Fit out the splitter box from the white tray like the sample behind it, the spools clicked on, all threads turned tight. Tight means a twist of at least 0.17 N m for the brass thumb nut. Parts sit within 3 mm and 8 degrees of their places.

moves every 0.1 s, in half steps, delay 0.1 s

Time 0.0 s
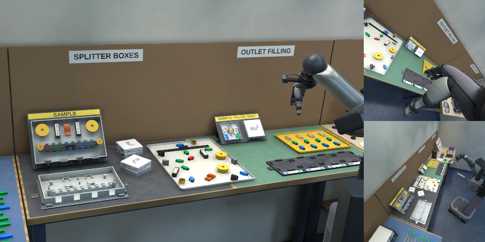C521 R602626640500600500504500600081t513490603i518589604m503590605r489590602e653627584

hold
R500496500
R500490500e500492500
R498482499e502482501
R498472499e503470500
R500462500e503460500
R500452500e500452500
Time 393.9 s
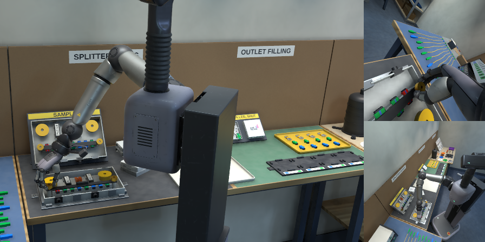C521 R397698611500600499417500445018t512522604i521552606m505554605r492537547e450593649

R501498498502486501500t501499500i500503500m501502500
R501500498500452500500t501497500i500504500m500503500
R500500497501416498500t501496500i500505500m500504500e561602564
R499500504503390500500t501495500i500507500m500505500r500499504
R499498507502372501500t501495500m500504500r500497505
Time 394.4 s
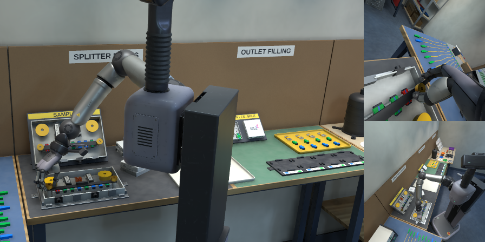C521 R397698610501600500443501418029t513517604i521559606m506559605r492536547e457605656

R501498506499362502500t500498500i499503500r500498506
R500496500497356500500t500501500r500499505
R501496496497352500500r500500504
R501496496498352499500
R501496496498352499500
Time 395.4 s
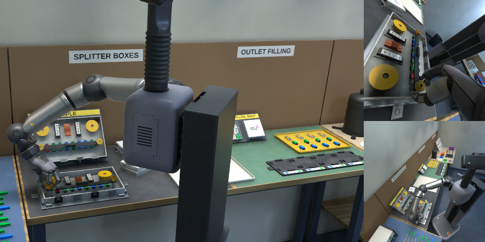C521 R397698611499600500599501485032t513517604i520562606m506561605r492534555e434617633

R501498498501352498500
R501498498500352500500
R501498498500354500500
R502498497500354500500
R502498497500354500500
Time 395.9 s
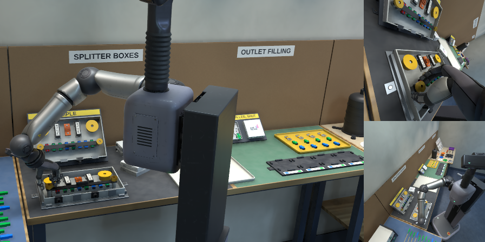C521 R397698611500600500550500587032t513517604i520562606m506561605r492534555e430607627

R502498497500354500500
R501498498500354500500
R502498497502354501500
R502498497502354501500
R502498497500354500500
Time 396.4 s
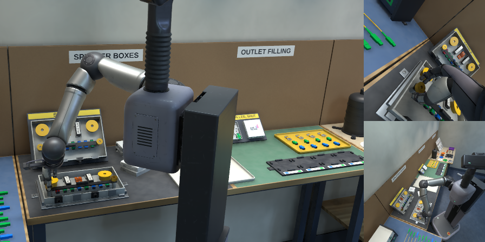C521 R397698611500600500446500584032t513517604i520562606m506561605r492534555e434595631

R502498497500354500500
R502498497500354500500e554474561
R504498498500354500500
R504498498500354500500
R501498498502356501500t499502500i500496500m500497500
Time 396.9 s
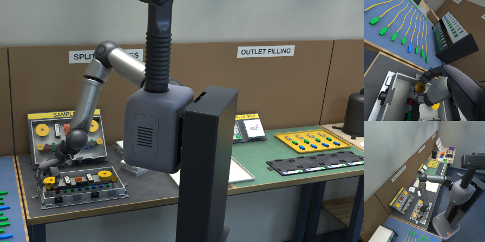C521 R397698611500600499400500492032t513517604i520562606m506561605r492534555e445590643

R503498502502374501500t499505500i500494500m500495500
R501500506502398501500i500493500m500495500
R502500507502436501500t500504500i500493500m500495500
R500500503500468500500t500504500i500493500m500495500
R500498500500488500500t500504500i500498499m500499500
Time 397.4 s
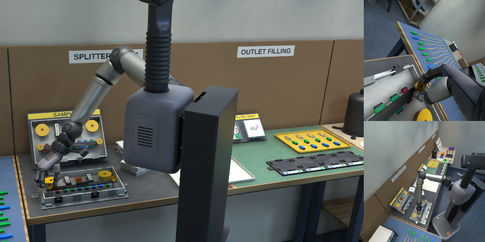C521 R397698611500600500427500431021t512522605i520554606m506556606r492534555e454597653

Rt500502499i500496498m500498499
Rt501508498i499494498m500496498r500500499
Rt501512496i499491497m499493497r500500497
Rt501514496i498490497
R500498497500510500500
